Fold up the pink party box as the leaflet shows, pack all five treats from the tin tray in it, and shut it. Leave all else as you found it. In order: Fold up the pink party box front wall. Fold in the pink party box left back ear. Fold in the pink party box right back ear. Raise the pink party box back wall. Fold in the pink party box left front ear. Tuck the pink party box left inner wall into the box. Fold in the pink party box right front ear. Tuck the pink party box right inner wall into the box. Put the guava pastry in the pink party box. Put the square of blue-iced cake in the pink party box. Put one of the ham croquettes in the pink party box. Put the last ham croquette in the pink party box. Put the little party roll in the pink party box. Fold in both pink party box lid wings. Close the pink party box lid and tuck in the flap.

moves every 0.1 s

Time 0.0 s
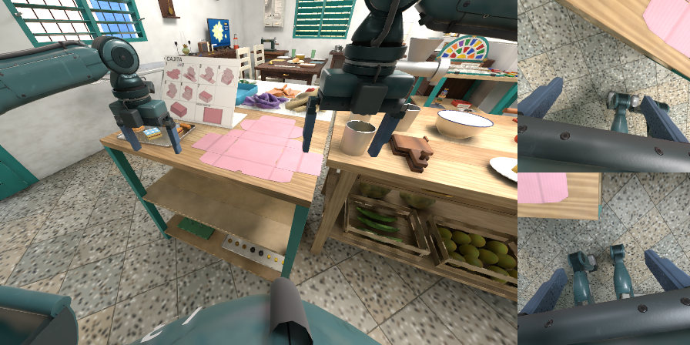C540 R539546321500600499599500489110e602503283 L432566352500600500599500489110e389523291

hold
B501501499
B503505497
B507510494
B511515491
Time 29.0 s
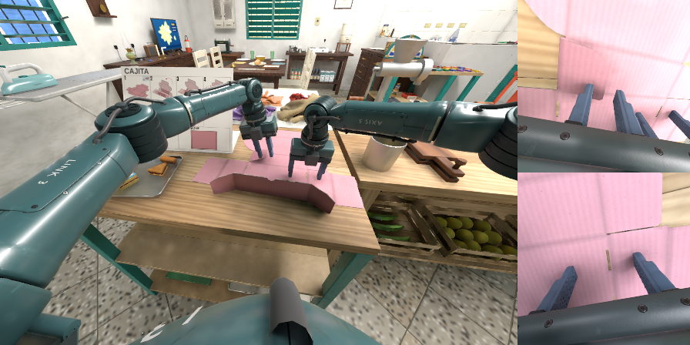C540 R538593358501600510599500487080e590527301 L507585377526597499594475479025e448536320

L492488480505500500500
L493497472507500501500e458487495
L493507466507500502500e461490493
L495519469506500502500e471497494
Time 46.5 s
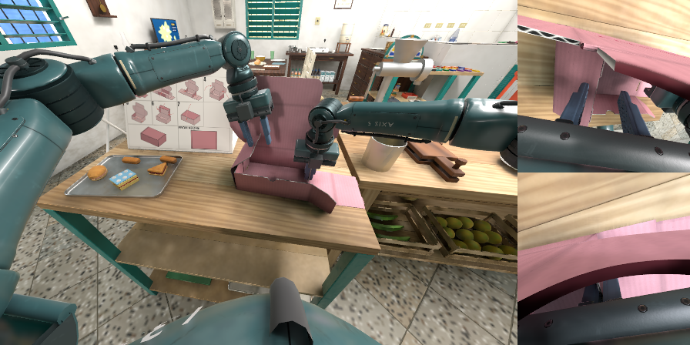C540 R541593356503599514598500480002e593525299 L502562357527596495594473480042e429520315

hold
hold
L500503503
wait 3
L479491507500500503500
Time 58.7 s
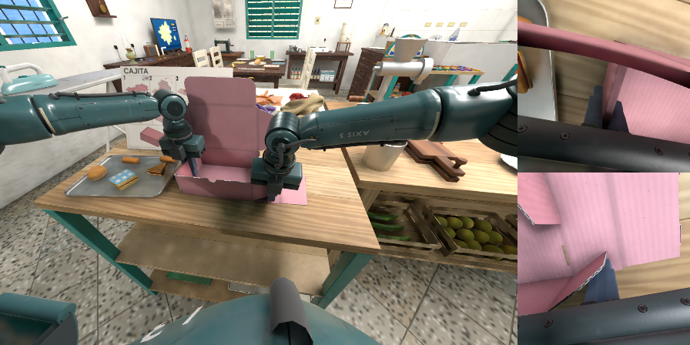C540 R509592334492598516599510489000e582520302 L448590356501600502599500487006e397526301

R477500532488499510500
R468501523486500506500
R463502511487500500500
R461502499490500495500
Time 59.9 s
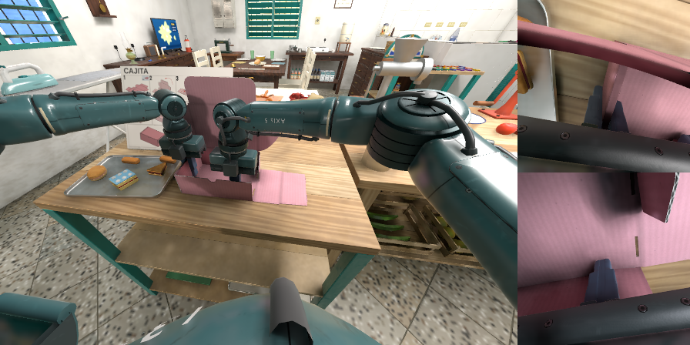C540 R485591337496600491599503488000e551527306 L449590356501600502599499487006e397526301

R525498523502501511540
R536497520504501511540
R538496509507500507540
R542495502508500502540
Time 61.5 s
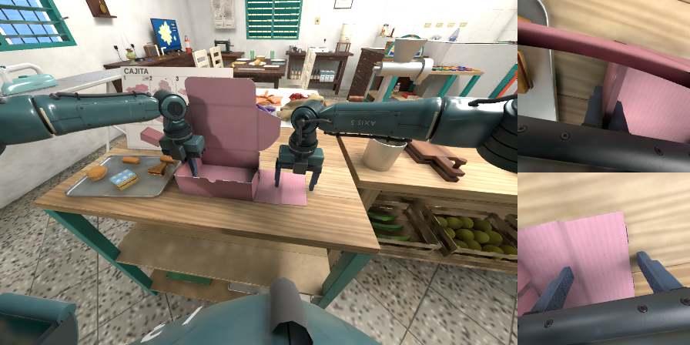C540 R527593346498600500599502487090e587524301 L448590357501600502599500487006e397526301

R485503502
R488503501
R492503501
hold
R493499501
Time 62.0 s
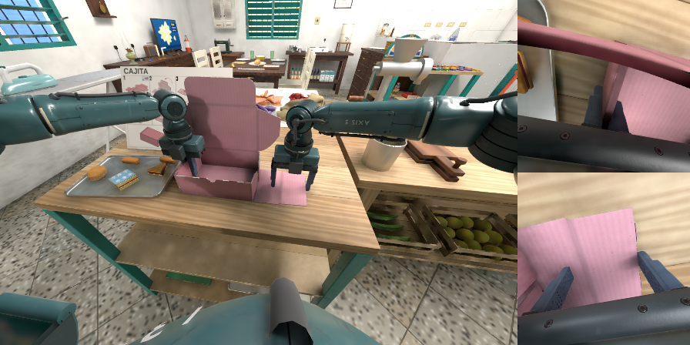C540 R525593346498600500599502487092e585525302 L448590357500600502599500487006e397526301

R492494501
R491489502
R489487502
R488487502
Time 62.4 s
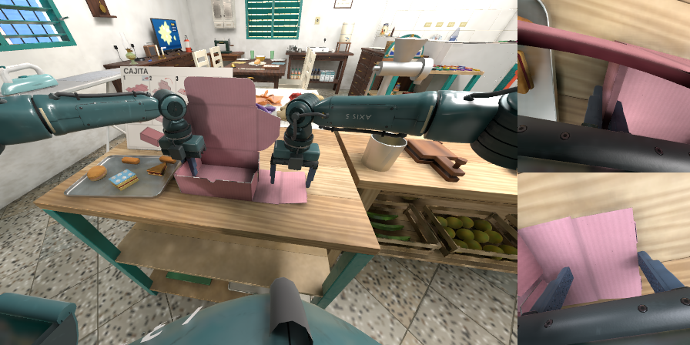C540 R524589346498600500599502487092e584523302 L448590357500600502599500487006e397526301

R486486502500500504500
R483484503501500506500 L499515499
R480484503501500507500
R476487503501499508500e495495500
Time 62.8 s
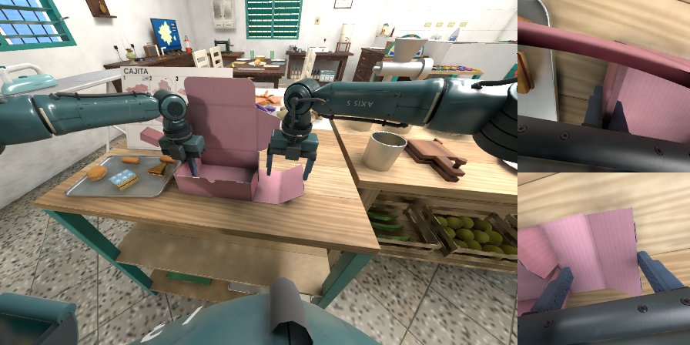C540 R520582346494600501599506486092e583520302 L448590357500600502599500487006e397526301

R474490504501499509500
R477486504501500510500
R481479504501500510500
R483475504501500508500
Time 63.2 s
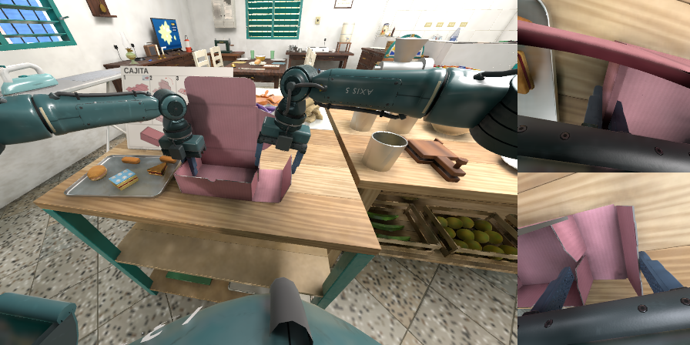C540 R511575347481598503597519487090e581519302 L448590357500600502599500487006e397526301

R482475504501500506490
R481477504501500505500
R480479504500500505480
R477484505
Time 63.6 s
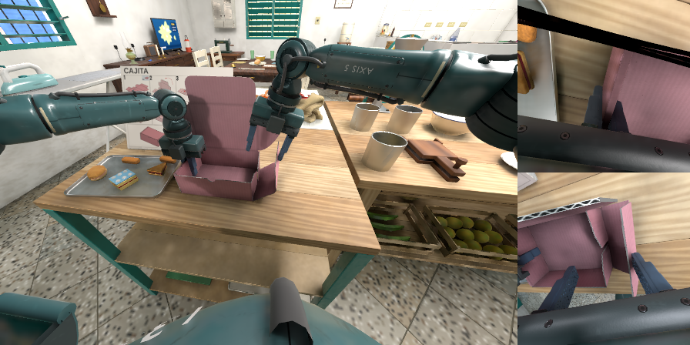C540 R503564348473596504595527487072e578516302 L448590357500600502599500487006e397526301

R474489505500500501482
R470495505
R469501506500500500485
R474507506
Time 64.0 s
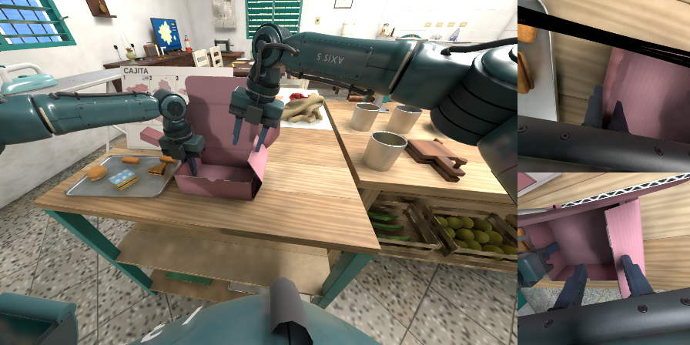C540 R491561350473596504595528487045e566516303 L448590357500600502599500487006e397526301

R481510505
R490508503
hold
hold
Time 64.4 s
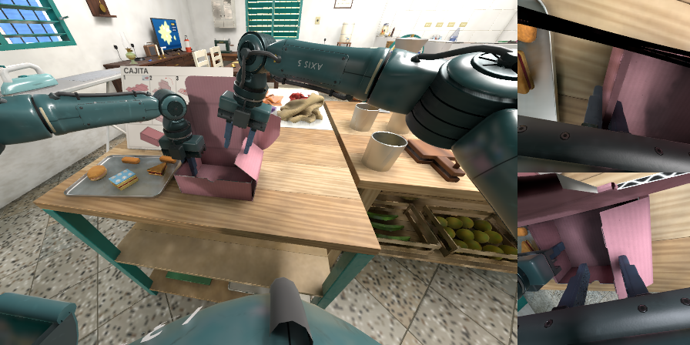C540 R486563350473596504595527487042e561517304 L448590357500600502599500487006e397526301

hold
hold
R500503502
hold
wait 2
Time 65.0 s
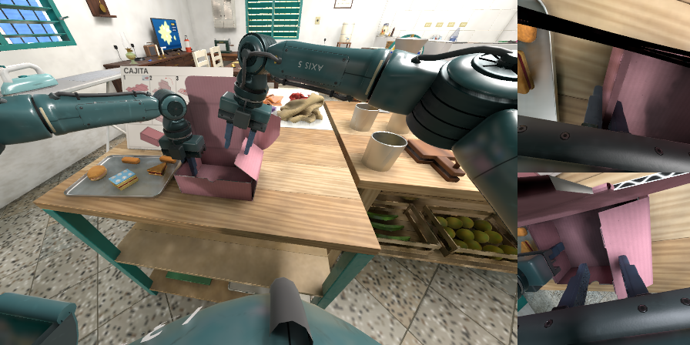C540 R486563350473596504595528487042e561517304 L448590357500600502599500487006e397526301

R521490498499500497500e515489495
R544480495499500494500e530481491
R555480494499500493500
R556489493498500493500
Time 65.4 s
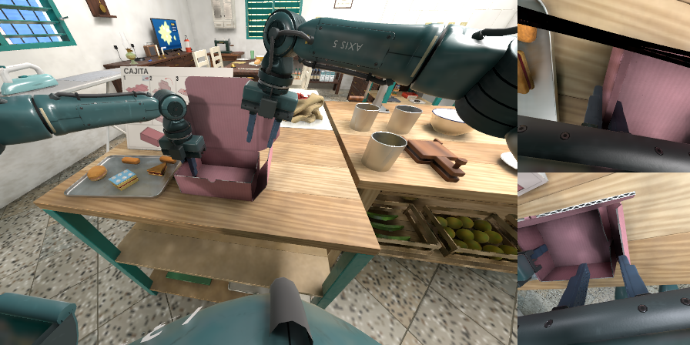C540 R504556348480598503597520487042e571512301 L448590357500600502599500487006e397526301

R558499493498500494500
R557509493
R552520494500500501500e550510483
R545528495501500506500e550517481
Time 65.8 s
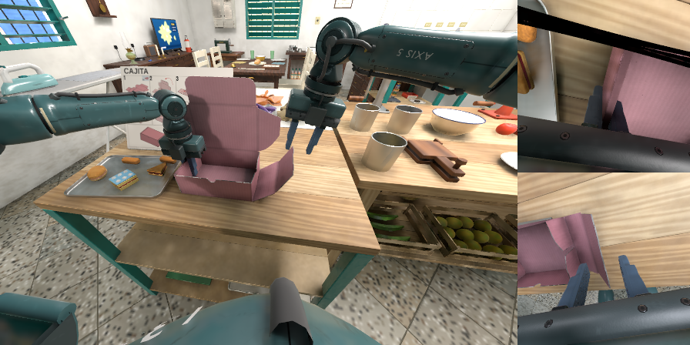C540 R528562345481598503597519487042e592513296 L448590357500600502599500487006e397526301

R531537497501500513500e547528482
R514545500502500517500
R492549503502500519500
R474544506502499518500
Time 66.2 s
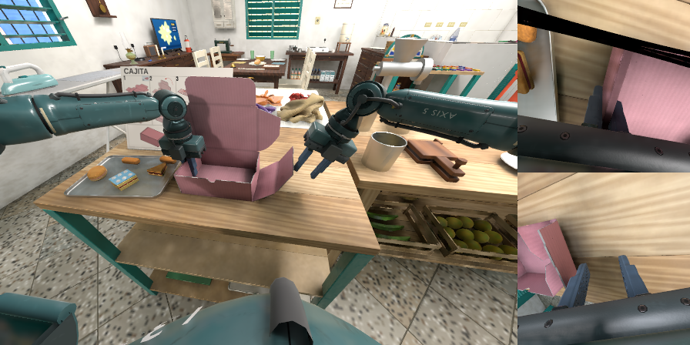C540 R531581344457590505589543488042e608528290 L448590357500600502599500487006e397526301

R464523507502499512500
R461500507501500506500
R462484507500501503500e477490515
R466477506
